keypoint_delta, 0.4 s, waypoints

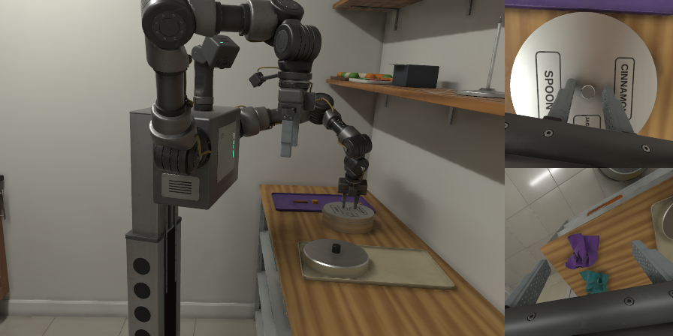R 87 159 846, 0 100 0, 21 0 98, 110. L 428 538 1595, 5 94 33, 99 0 -15, 36. Base. Camera 624, 1 24 97, 100 -5 0

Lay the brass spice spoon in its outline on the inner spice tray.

R500500500 L508483547513502481520502506 B500500500
